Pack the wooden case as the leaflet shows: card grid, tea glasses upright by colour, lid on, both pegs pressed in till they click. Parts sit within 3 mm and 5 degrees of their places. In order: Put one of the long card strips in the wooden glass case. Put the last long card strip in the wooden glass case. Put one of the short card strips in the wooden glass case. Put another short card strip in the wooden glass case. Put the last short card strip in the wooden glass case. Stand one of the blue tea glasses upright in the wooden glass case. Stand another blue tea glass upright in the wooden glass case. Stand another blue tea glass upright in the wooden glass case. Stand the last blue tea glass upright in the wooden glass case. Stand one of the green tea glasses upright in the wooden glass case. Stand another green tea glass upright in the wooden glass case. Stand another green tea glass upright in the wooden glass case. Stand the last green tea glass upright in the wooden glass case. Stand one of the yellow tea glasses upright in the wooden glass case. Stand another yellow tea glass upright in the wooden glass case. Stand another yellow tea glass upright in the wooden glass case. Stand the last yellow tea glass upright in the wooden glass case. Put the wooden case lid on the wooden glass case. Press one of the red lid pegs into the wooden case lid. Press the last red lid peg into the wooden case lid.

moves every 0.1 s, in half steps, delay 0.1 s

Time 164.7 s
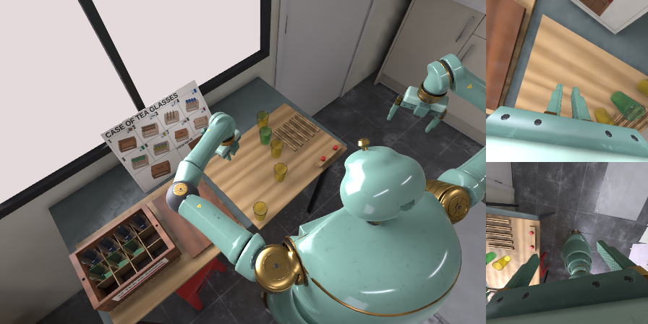C559 R634697395500600500588500453110e692671364 L482746402504600505559493581018e454685332

B520443500
B519443499
L500500498 B518447499
B516454499
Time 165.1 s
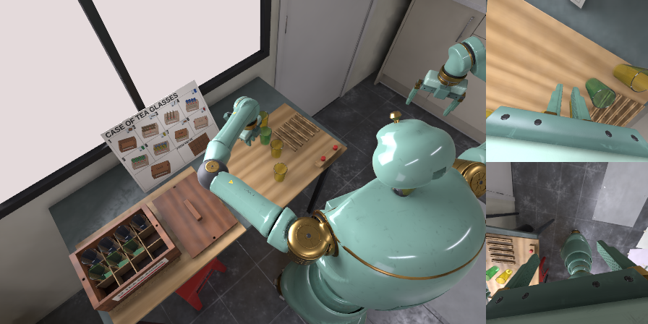C559 R654697412500600500588500453110e713671380 L503746419504600505559494580018e474685348

B512463499
B508476500
B504489500
hold
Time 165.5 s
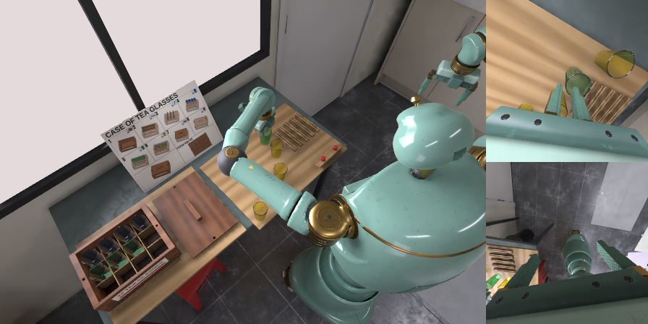C559 R669697423500600500588500453110e726671391 L517746430503600505559494580018e488685359

hold
hold
hold
L494512501
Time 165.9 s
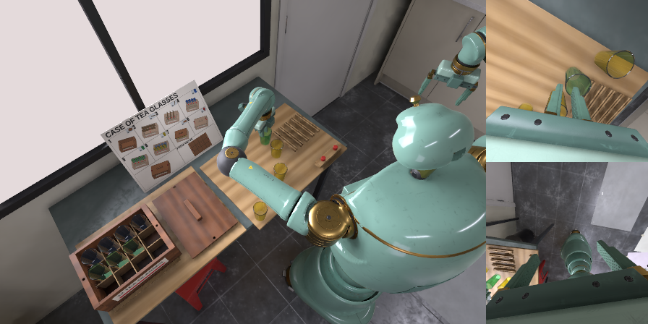C559 R668697422500600500588500453110e727671391 L517746430504600505559494580018e488685359

L488524501
L490528501
L496526500
L502522500
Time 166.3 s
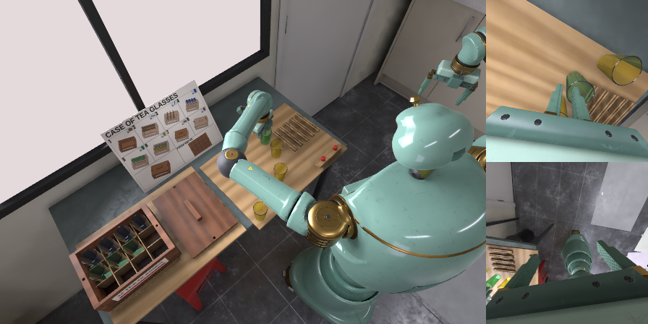C559 R668696422500600500588500453110e727671391 L515751430504600505559494580018e488687359

L502518500
hold
hold
hold
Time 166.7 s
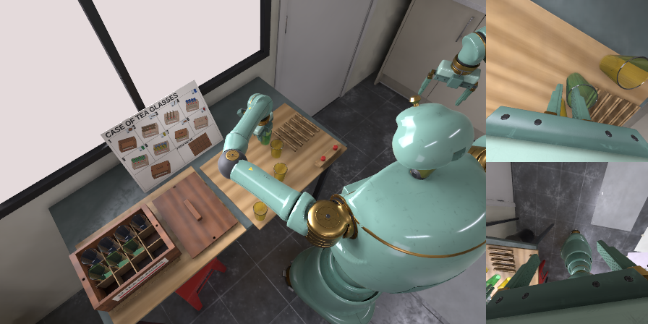C559 R668696422500600500588500453110e727671391 L516755430504600505559494580018e488689359

L500498500500500500482
hold
L500500498
hold
L500490498
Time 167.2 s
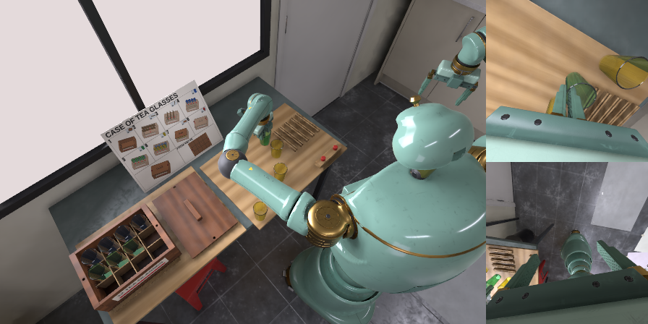C559 R668696422500600500588500453110e727671391 L516754430504600505559494580006e488689359

L500470498
L500442500
L502418498
L495404491
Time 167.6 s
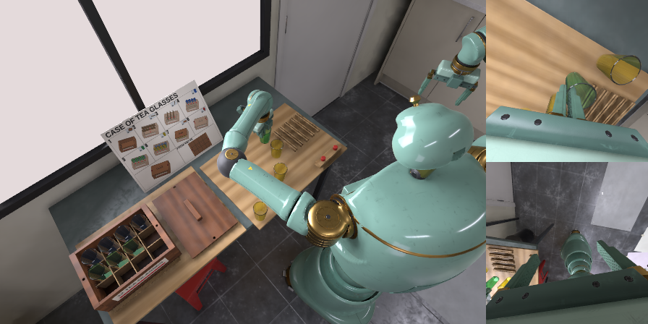C559 R668697422500600500588500453110e727671391 L515748430504600505559494580006e488686359

L484400482
L466414464
L446436442498498500500
L431462426498492500500
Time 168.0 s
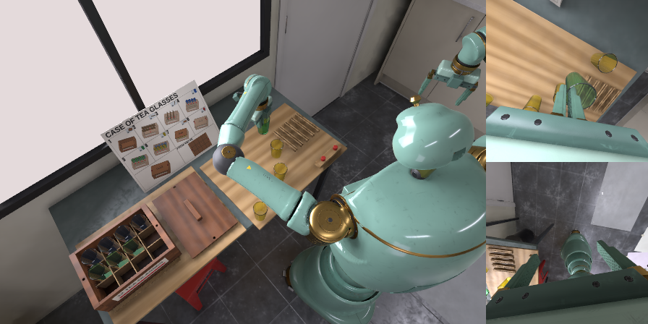C559 R668697422500600500588500453110e727671391 L512728426504600505559494580006e485675354

L424482422500486500500
L422494419500484500500
L422498419498482500500
L422500419498480500500
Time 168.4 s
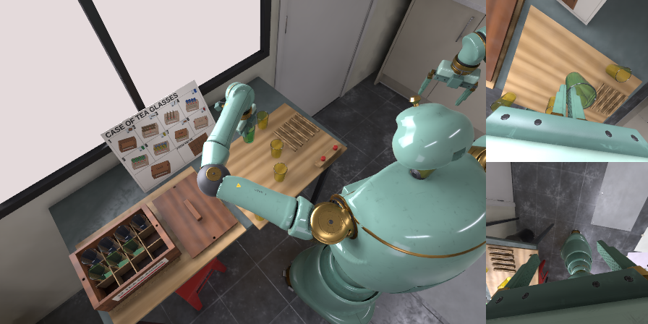C559 R668697422500600500588500453110e727671391 L496723410503600506552493585005e476674336

L422500419498480500500
L422500419498480500500
L420500417498480500500
L420502417500480500500
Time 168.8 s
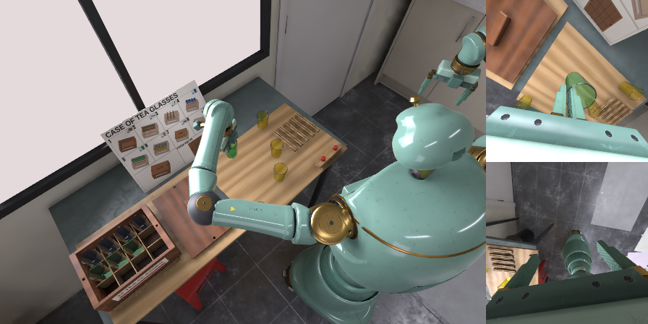C559 R668696422500600500588500453110e727671391 L479722393502600506539494592005e471677317

L422500419500480502500
L420500419498480502500
L422500419498480500500
L422500419500480500500
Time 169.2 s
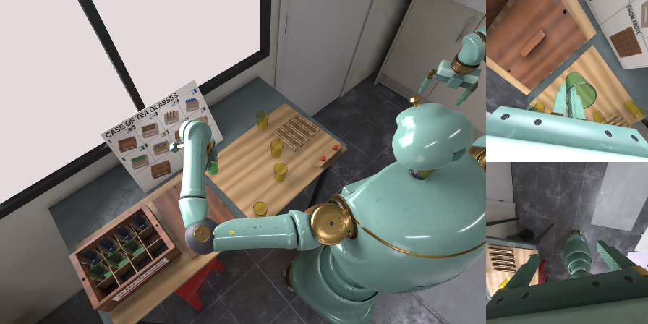C559 R668696422500600500588500453110e727671391 L462722375501600506525494597005e471681301

L422500417500480502500
L422500417500480502500
L422500419500480500500
L420500421498480500500
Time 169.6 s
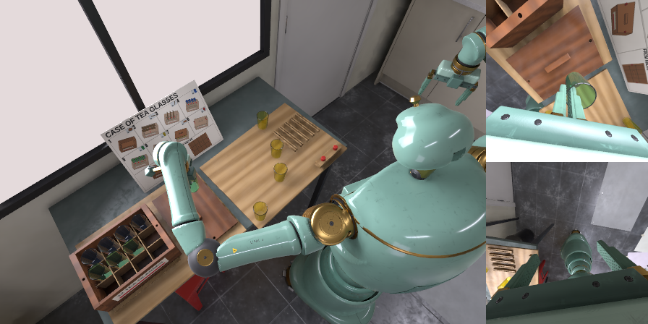C559 R668696422500600500588500453110e727671391 L445722357500600506510494599005e473685289

L420500419498480502500
L422500419500480502500
L422500419500480502500
L424500420500484502500
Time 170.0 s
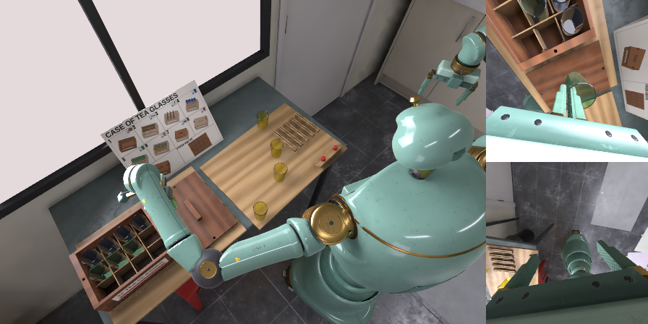C559 R668696422500600500588500453110e727671391 L430722342500600506497494600005e474686284

L426502424500488502500
L437506435498492502500
L453510451498496502500
L471510471
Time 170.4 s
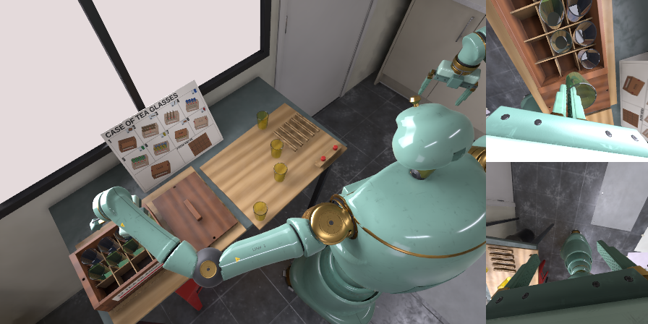C559 R668696422500600500588500453110e727671391 L413723324500600506486494599005e474685285

L487508489
L496508496
L500506500
hold
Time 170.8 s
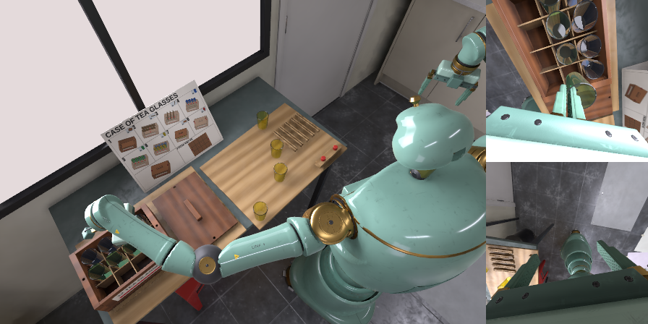C559 R668696422500600500588500453110e727671391 L409725320499600506485494599005e474685286

hold
hold
hold
L502522500
L504550500502500502500
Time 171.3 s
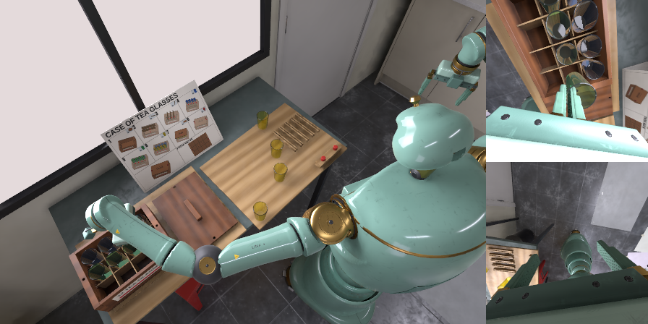C559 R668696422500600500588500453110e727671391 L409726320499600506485494599005e474685286

L504568500
L502578500
L500574500
L500562500
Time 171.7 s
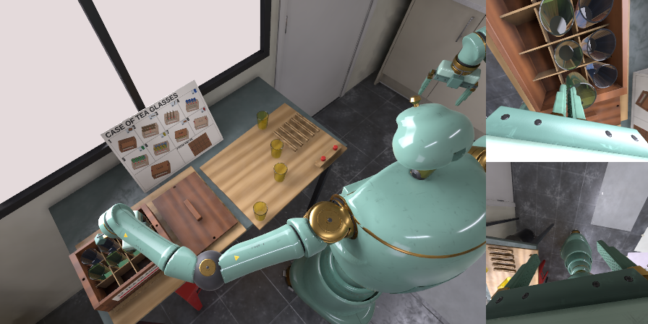C559 R668696422500600500588500453110e727671391 L409743320498600506485494599005e475687283

L500542500
L500524498
hold
hold
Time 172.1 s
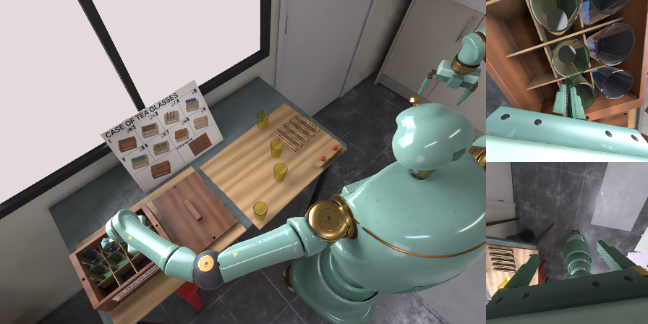C559 R668696422500600500588500453110e727671391 L409751320498600506485494599005e474688283

L500498500
hold
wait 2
L500498500500500500513
hold
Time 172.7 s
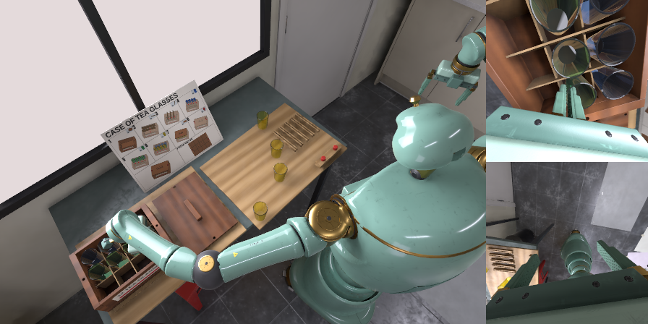C559 R668696422500600500588500453110e727671391 L409751320498600506485494599005e474688283

hold
hold
L502486500
L502462500
L514448516
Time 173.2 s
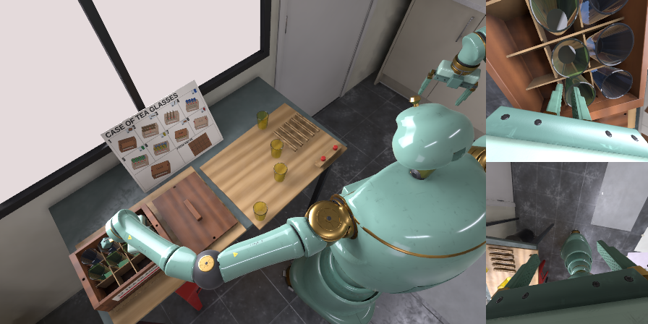C559 R668696422500600500588500453110e727671391 L409750320498600506485494599018e474688283

L538448544
L555460566500502500500
L566478579500506500500
L570490584500508498500
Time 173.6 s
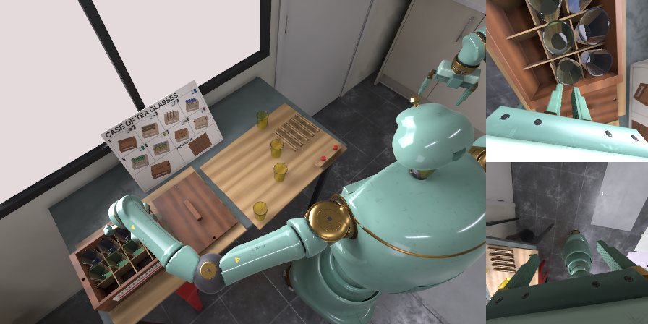C559 R668696422500600500588500453110e727671391 L416740329497600506486493599018e475687281

L571496586500510498500
L571500586500510498500
L571500586500512498500
L570500584500512498500
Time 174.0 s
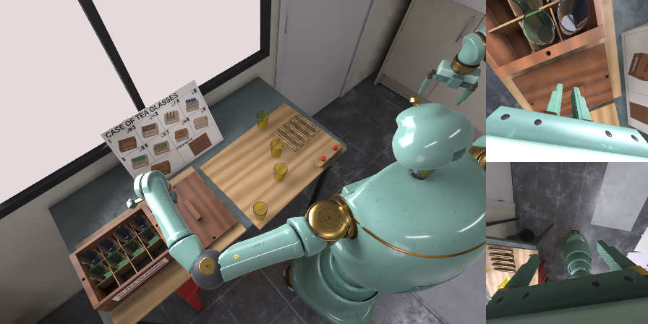C559 R668696422500600500588500453110e727671391 L431738348498600506492494600018e474686284

L570500584500512498500
L570500584500512498500
L570498584500512498500e490492557
L570498584500512498500e491488561
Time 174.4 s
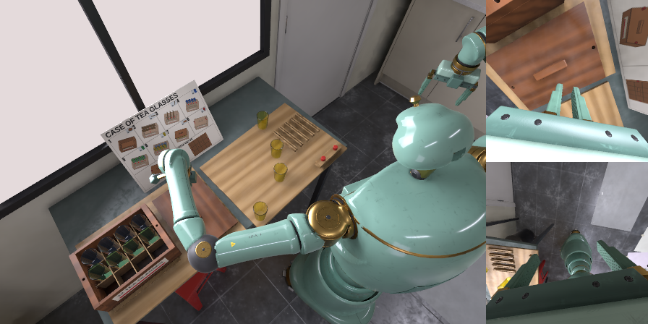C559 R668696422500600500588500453110e727671391 L446739366499600506501494600018e471686294

L570498584502512500500e493486566
L570500584502512500500e497490568
L568498584500512500500e502494577
L568498584500512498500e506496577
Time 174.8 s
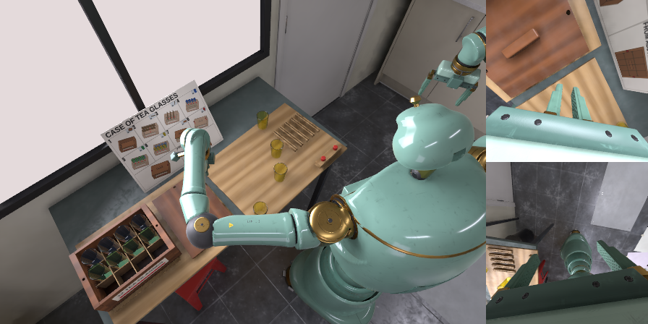C559 R668697422500600500588500453110e727671391 L461739385500600506511494599018e470683309

L570498582502512498500e511490584
L570498582502512500500e516492580
L568498584502512500500
L570500584500512500500
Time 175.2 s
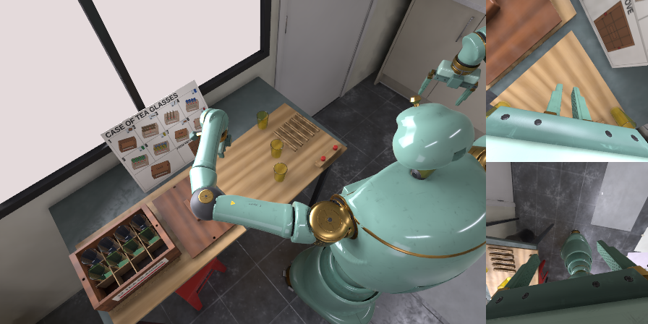C559 R668696422500600500588500453110e727671391 L476738404501600506519494598018e472682327

L568498584500512500500
L570498584502512500500
L568500584502512498500
L568500584502510498500
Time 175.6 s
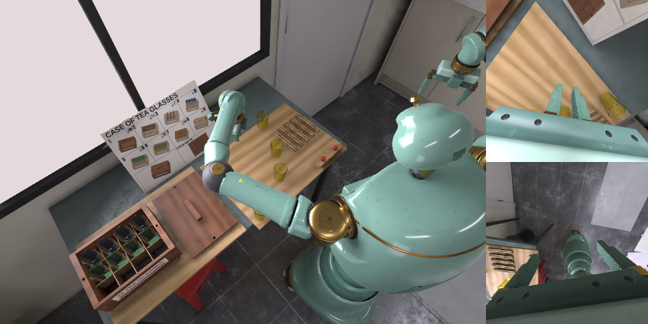C559 R668696422500600500588500453110e727671391 L492738422501600506528494596018e480681347

L568500584502510500500
L568506582502508500500
L564514577502506500500
L552520564
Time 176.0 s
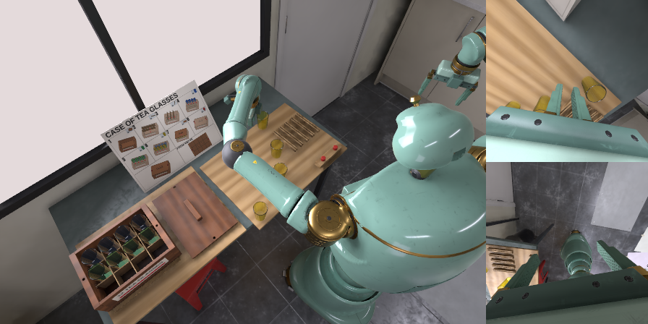C559 R668696422500600500588500453110e727671391 L507739441503600506535494593018e494682366

L532528544
L516526522
L503518508
L498510502
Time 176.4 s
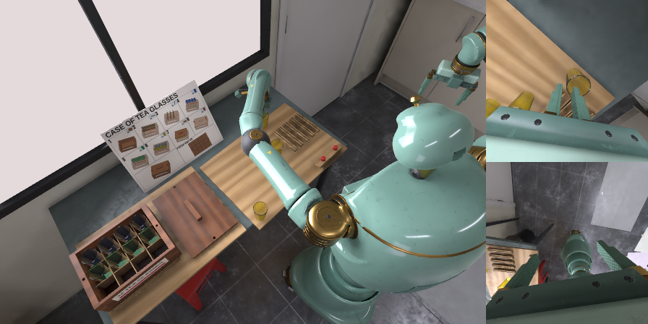C559 R668697422500600500588500453110e727671391 L515744451503600506537494593018e507686375

L498504498
L498502498
hold
hold
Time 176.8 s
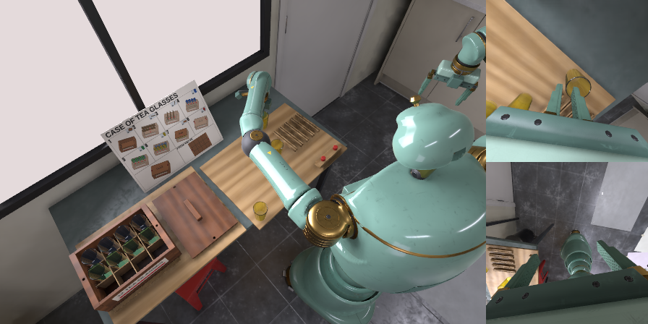C559 R668696422500600500588500453110e727671391 L515746451503600506537493593018e507687375

hold
L502518500498500502500
L502536502
L502540502
